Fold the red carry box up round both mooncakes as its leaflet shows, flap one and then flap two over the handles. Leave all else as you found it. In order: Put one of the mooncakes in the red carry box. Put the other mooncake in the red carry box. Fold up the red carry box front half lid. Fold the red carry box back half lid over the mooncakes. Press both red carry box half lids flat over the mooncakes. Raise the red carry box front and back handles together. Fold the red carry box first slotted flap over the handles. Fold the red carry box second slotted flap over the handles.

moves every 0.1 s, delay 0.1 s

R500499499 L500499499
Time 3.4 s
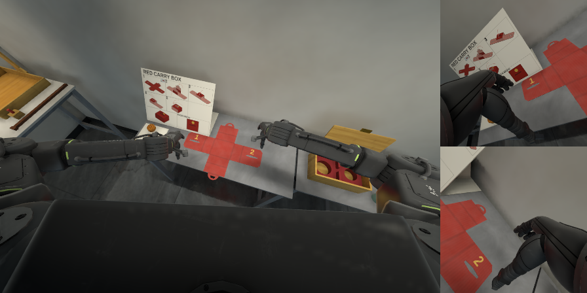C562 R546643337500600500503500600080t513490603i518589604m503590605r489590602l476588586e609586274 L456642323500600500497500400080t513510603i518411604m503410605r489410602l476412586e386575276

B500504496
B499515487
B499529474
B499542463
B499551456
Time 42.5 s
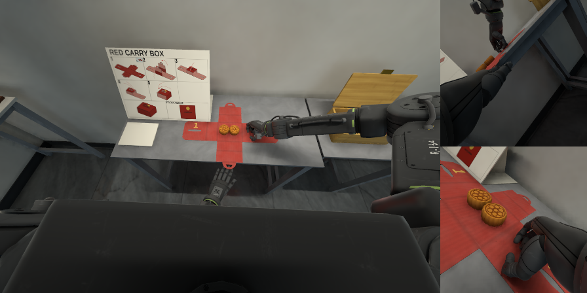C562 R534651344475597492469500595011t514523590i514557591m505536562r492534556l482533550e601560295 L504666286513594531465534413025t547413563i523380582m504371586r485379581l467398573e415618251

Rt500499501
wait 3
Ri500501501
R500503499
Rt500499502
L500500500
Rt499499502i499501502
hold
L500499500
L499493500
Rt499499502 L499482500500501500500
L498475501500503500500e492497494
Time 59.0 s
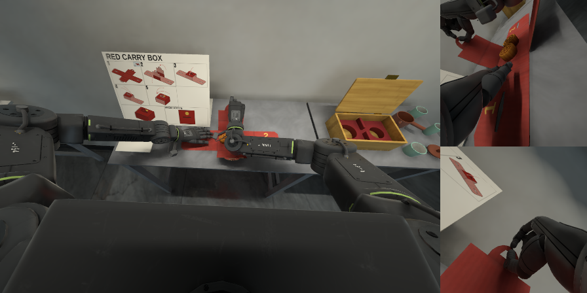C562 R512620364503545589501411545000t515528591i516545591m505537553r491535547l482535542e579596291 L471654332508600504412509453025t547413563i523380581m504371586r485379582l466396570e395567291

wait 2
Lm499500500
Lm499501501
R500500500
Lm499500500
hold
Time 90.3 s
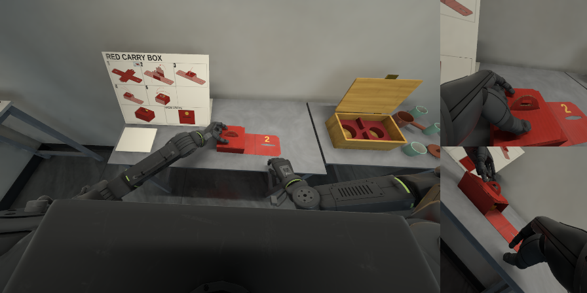C562 R550642301492593537482463591004t513527605i513551605m506537562r491534555l482533550e622569264 L506633334582558505506500400037t513496604i513430605m505464563r491466556l482467550e412613262

Rt516507499i499513501m499498507r500500502 Lt500496500i500505500
Rt534521491i499537497m498513531r500502520l500499508 Lt500496500i500505500
Rt540535478i505554487m496552542r497529543l496510528 Lt500496500i500505500
Rt525544466i508550479m498588516r494574533l488543535 Lt500495500i500505500
Rt499542465i507532480m499575494r493581507l483567514 Lt500495500i500505500
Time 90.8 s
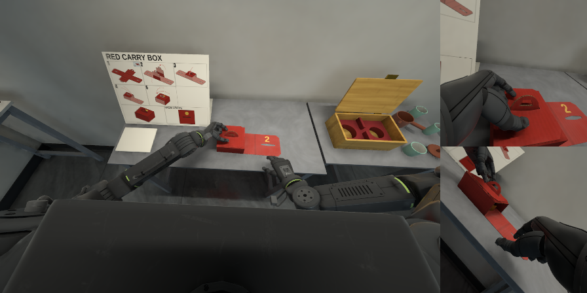C562 R550642301492593537482463591011t547545597i513587603m503550595r491537579l483532561e622569264 L506632334582558505506500400027t512491604i513437605m505464563r491466556l482467550e412613262

Rt492526477i506515487m502539483r498555486l487556495 Lt500495500i500505500
Rt493512490i504506493m502511491l496528487 Lt500495500i500506500
Rt496505496m501506494r500507493l501507494 Lt500495500i500506500
Rt497502500r500505495l501505495 Lt500495500i500506500
Rl500504496 Lt500495500i500506500
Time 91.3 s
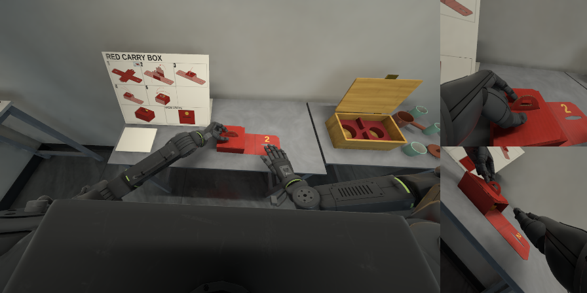C562 R550642301492593537482463591024t549586562i523620582m504627588r486618585l466599575e622569264 L506632334582558505506500400016t513483605i513445606m505464563r491466556l482467550e412613262

Lt500495500i501506500
R499503497 L499500499t500495500i501506500
R497509494t501500500e497511497 L499501499t500495500i500501500
R496515491e496517495 L500502499t500495500
R495517489t499500500e496519493 L500503499t500495500
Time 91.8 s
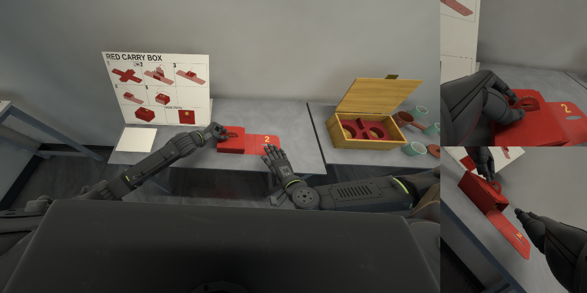C562 R550643300493593537482463591025t547587563i523620581m504629586r485621582l467603571e621570264 L505633334582558505506500400005t513476605i514452606m505464563r491466556l482467550e412613262

R495518488500501500500t498501500e495521492 Lt500495500
R495518488t497501500e495520491 Lt500495500
R495519488t496502500e495520491 Lt500495500
R495519488t499500500e494519490 L499500499t500495500
R495518488t501500500e494519490 Lt500495500
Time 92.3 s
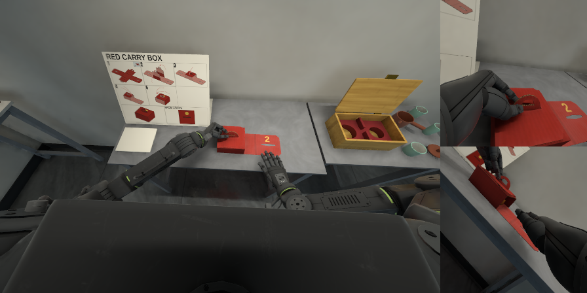C562 R548651296493593537482463591024t545588563i523620581m504629586r485621582l467603571e619579261 L506634334582558505506500400000t513469605i513451606m505464563r491466556l482467550e412613262

R495518488t502499500e494518489 Lt500496498i501505498
R496514491t501500500e495515490 Lt501492496i502511496m500500498r500500498l500500498
R497509494t497501500 Lt500490495i502513495m500500497
Rt499500500 Li502511496r500500497l501500498
Rt501500500 Lt501490496m500500497l501499498
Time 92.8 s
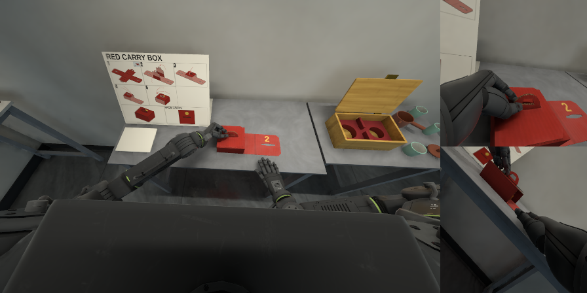C562 R546657292493593537483463591024t546587563i523620581m504629586r485621582l467603571e618585257 L505634334582558505506500400000t513466604i514454605m505464561r491467554l482467549e412613262

Lt501489496r500500498
Li502511496m500500497r500500498l500500498
L500497499500500499500r500500498l500500498
L500489499500500497500i501512495m500500497r500500498
R500500500e501500496 L499480499500500495500t500489496i501513495r500500498l500500498
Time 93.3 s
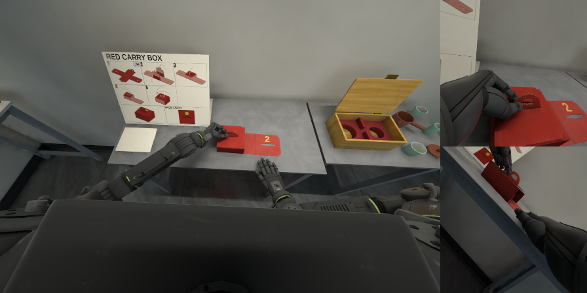C562 R546658291493593537483463591025t547587563i523620581m504629586r485621582l467603571e618586257 L506634334582557505506500400000t514465604i515454605m505464557r492467551l482466546e412613262

R501500501e501500494 L499473499500500494500m501500498r500499498
R502500503e502500493 L499472499500500494500t501487495m501500498l500499498
R503500506 L499478499500500495500t502487495m500499498r500499499
R503500511 L499486499t502485494i502514494r500499499
R505499519 L499492500r500499499
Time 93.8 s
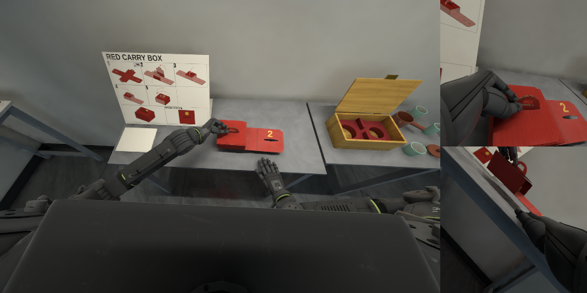C562 R547658293493593537482463591025t547587563i523620581m504629586r485621582l467603571e618586255 L506624334586551505506499400000t513466604i514455605m506463554r492466548l482466543e410612263

R507499527 Lt502485494
R510499535 Lr500499499
R510499538
R508499528
R504498515
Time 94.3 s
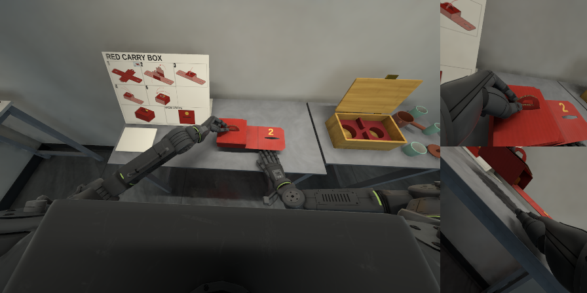C562 R550658304493593536482463591025t547587563i523620581m504629586r485621582l467603571e619583257 L505623334586550505506499400000t513465604i514455605m505463553r492464547l482465543e410612263

hold
R500499500501500500500
hold
R499500499
hold
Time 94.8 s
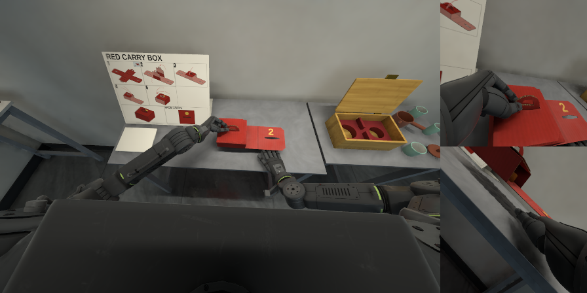C562 R551658308493593537482462591025t547587563i523620581m504629586r485621582l467603571e619582258 L505623334586550505506499400000t513465604i514455605m505463553r492464547l482465543e410612263

L500507499500500501500
L500519499500500503500
R501498499 L500526499500500505500
R502497500 L500525499501500505500
R507491501 L500520500501500505500
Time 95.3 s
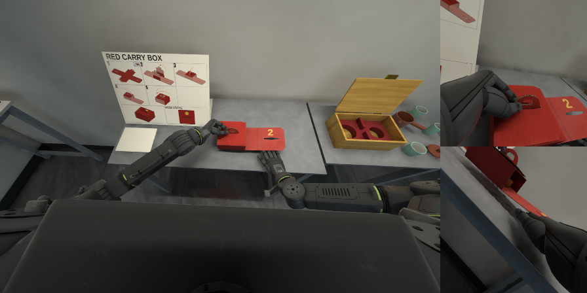C562 R551658308493593537482462591025t547587563i523620581m504629586r485621582l467603571e619582258 L506629334584554505506499400000t513465604i514455605m505463553r492464547l482465543e411612262

R513483502 L500514503500500504500
R510473502i499499501 L500508504500500503500
R499467502
R485464502i499499501 L499502501
R475465502i500500501
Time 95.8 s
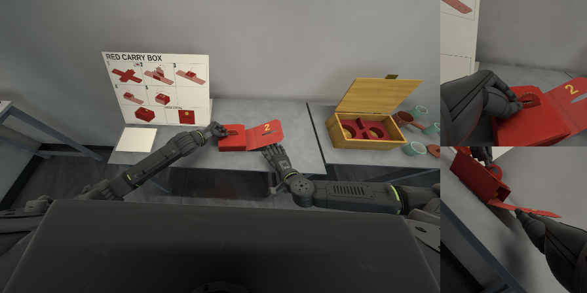C562 R553649309493593537483462591024t547587563i522619582m504629586r485621582l467603571e622577256 L506634336582557505506500400000t515465604i514455605m505463553r492464547l482465543e412613263

R467469502e492504520
R463474502i501501500e487510525 Li503515493
R460479502i501501499
R457484503
R464489502i501501499e478523522
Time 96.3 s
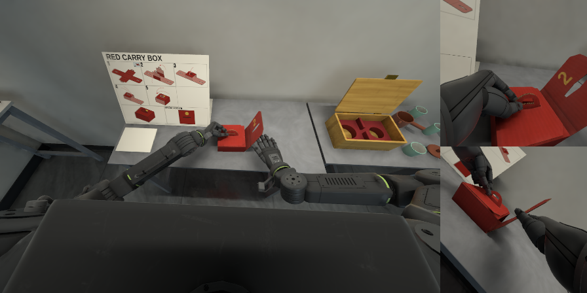C562 R538637310493593537483462591024t547587563i522619583m504629586r485621582l467603571e616581265 L506634336582557505506500400000t514465604i514455605m505463553r492464547l482465543e413613262

hold
R491498499i500502497
Ri500502497
hold
Ri500501498
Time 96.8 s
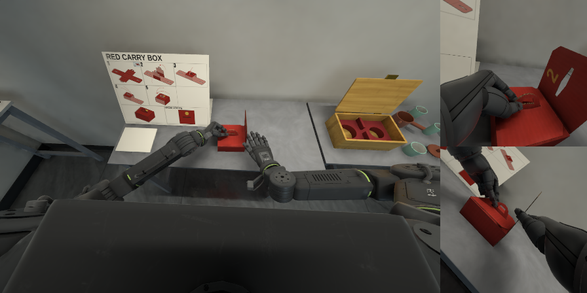C562 R532636311493593537483462591024t547587563i522620583m504629586r485621582l467603571e613585268 L506634336582557505506500400000t514465604i514455605m505463553r492464547l482465543e413613262

R499499500 L500499499501500500500
R498500501500499500500 L500500498504500498500
R496500501500498500500 L499500498508501496500
R495501502500497500500 L499500497510501495500
R494500502500497500500i501502498 L499500497511501495500
R494500502500497500500i501502497 L500501497511500495500
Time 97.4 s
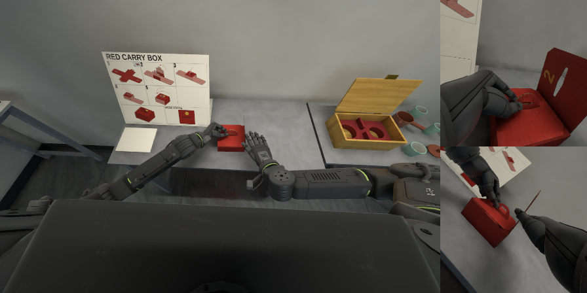C562 R531636311492593537481462591024t547587563i521619584m504629586r485621582l467603571e613585269 L506634335584554509506508400000t514465604i514455605m505463553r492464547l482465543e413614260

R494500501500497500500 L500501497510500495500
Ri502501497 L500500497507500496500
R497500500i502502496 L500500498t499487495i503516493
Ri502502496
Ri501502495
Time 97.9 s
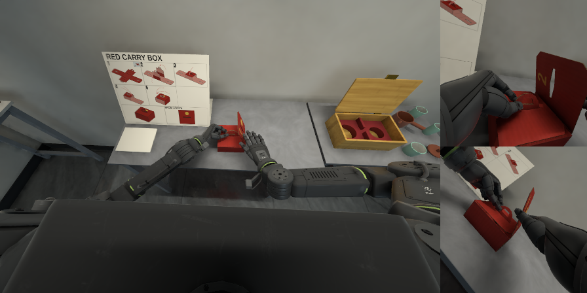C562 R529636312491593536478462590024t547587563i522619583m504629586r485621582l467603571e612585270 L506634335587548514506518402000t515465604i514454605m505463553r492464547l482465543e414616255

hold
Ri501501496
Ri501502496
Ri501501499
R500502499 Lt499489496i503515494
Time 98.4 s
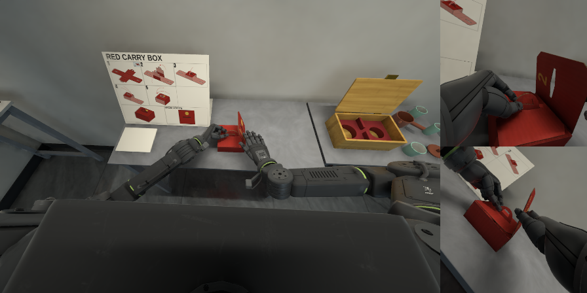C562 R529636312491593536478462590025t547587563i523621578m504629586r485621582l467603571e612585270 L506634335587548514506518402000t515465604i514454605m505463553r492464547l482465543e414616255

R501511498i501500501 Lt498491497i502513495
R501519498i501499502 L500499499t498492497i501512495
R501521498 L500498499t496493497i499511495
R501516498 Li501510496
R500509498i500498502 Lt498494498
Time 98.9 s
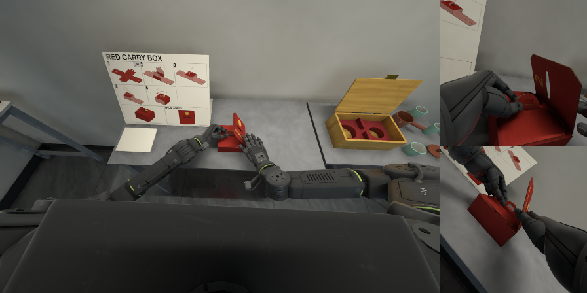C562 R530642312491593537478462590025t547587563i523622579m504629586r485621582l467603571e611587269 L506634335587548514506518402000t514466604i514454605m505463553r492464547l482465543e414616255

R500504499i500498503 L499499498i502509497
L499499497t499494498
R500500500 L499499496
Ri501498503 Lt498495498
Ri501499502 L500500498
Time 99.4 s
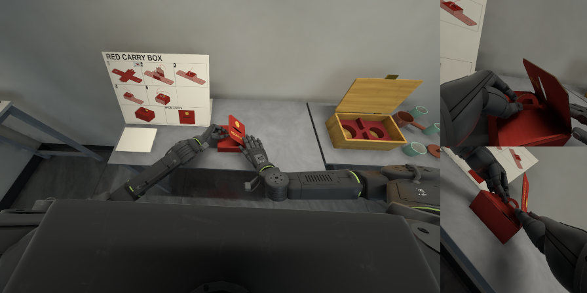C562 R530643312491593537478462590025t547587563i523621580m504629586r485621582l467603571e611587269 L506634334587548514506518402000t514466604i514454606m505463553r492464547l482465543e414616254

Ri501498503 Lr500500501
hold
Ri500498502 Lm500500501l500500501
hold
Ri500499501 Lt499495499i501508497
Lt499498500i500504499
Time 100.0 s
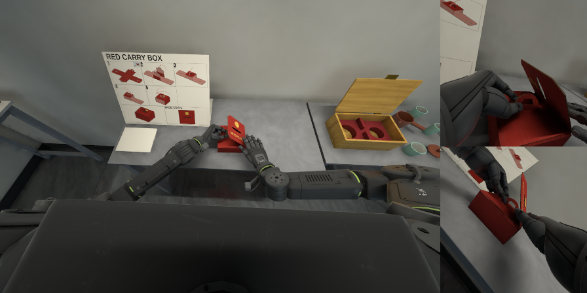C562 R530643312491593537478462590025t547587563i522620581m504629586r485621582l467603571e611587269 L506634334587548514506518402000t514466604i514454606m505463554r492464548l481465544e414617254

Lt500501500i500499500m500500499l500500499
hold
Lt500502500i501498500
Lt500503500i500498500
Lt500504500i500496500
Lt499508500i499493500m500500502r500500501l501501503
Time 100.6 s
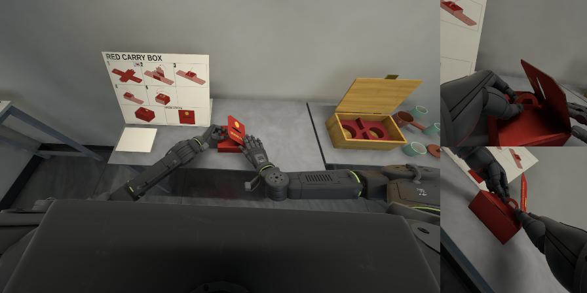C562 R530643312491593537478462590025t547587563i522621581m504629586r485621582l467603571e611587269 L506634334587548514506518402000t514469604i514451606m505463553r492464548l481465543e414617254

Lm500501506r500503503
Lt499506500m500500505r500503504l501501505
Lt498505500i499499499m500500502r500501502
Ri501498502 Lm500500502r500500502l500501503
Lt497504501m500500502r500500502
hold
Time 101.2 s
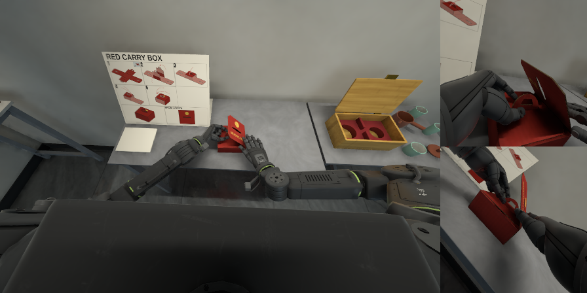C562 R530643312491593537478462590025t547587563i522620581m504629586r485621582l467603571e611587269 L506634334587548514506518402009t514476604i513444605m505463558r492467552l482467548e414617254

L500499500t497504500m500500502r500500502l500500501
Ri501499501 Lt497504500
L501498500t497504500m500500502
L501497499t497504501r500499501
L502495499
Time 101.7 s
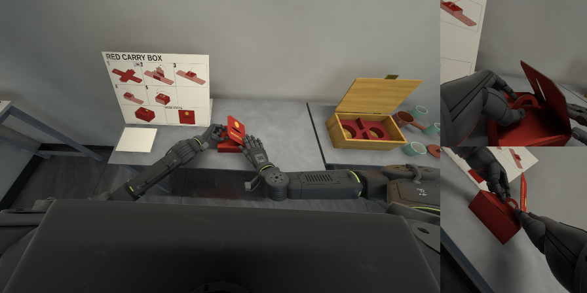C562 R530643312491593537478462590025t547587563i523620581m504629586r485621582l467603571e611587269 L506633335587548514506518402011t513477604i513444605m505464562r492467555l482467550e414616254

L503494498
L503493497t498501500
L503494495t501498500
L502496493t502497499
L501498492
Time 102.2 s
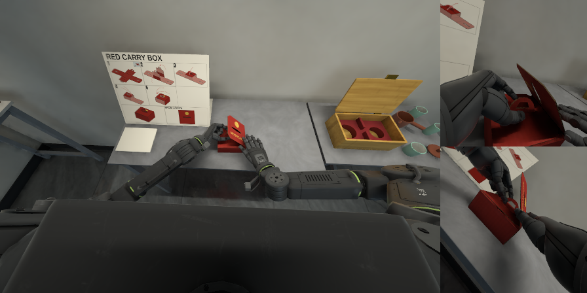C562 R530643312491593537478462590025t547587563i523620581m504629586r485621582l467603571e611587269 L507631334587548514506518402013t511479605i513444605m505463562r492466555l482467550e415617254

L500499491t501498500
Li500501500
Ri500499501
L499500502i500502500
L498501508
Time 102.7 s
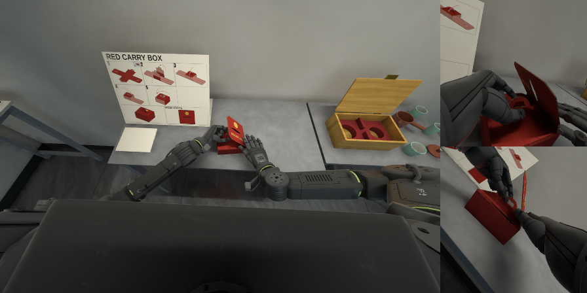C562 R530643312491593537478462590024t547587563i523620582m504629586r485621582l467603571e611587269 L507631331587548514506518402011t512477605i513443605m505463562r492466555l482467550e415617252

Ri500499502 L498501509
hold
Ri500499501 L499499503
Ri500500501
hold
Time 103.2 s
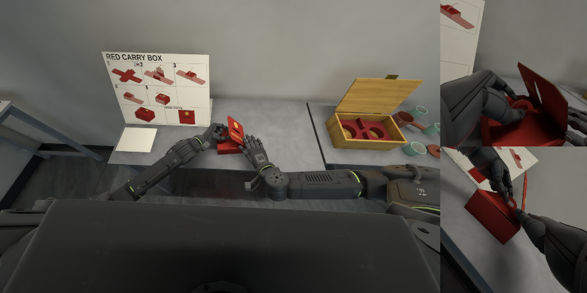C562 R530643312491593537478462590024t547587563i522620582m504629586r485621582l467603571e611587269 L507631334587548514506518402010t512477605i513445605m505463562r492466555l482467550e415617254

hold
Ri501500500
Lt500504500i500496500
L500499498t500510500i500490500
Ri501500500 L500498498500499500500t500514500i500485500
Lt500517500i500483500
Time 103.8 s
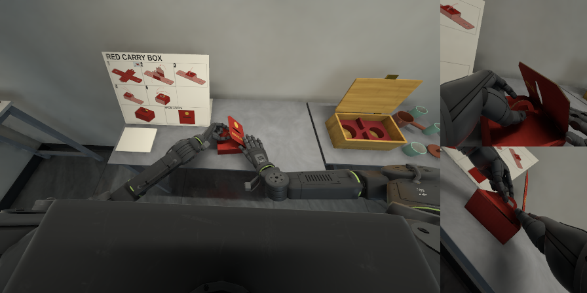C562 R530643312491593537478462590025t547587563i522621581m504629586r485621582l467603571e611587269 L507631334587548514506518402019t512483605i513438605m505463562r492466555l482467550e415617254

L500497498499499500500t500518500i500483500
Ri501500499 Lt500518499i500485500
L500497497499499500500t500514498i500487498
Ri501499500 L499498496500499500500
Ri501499501 L499498496500498500500
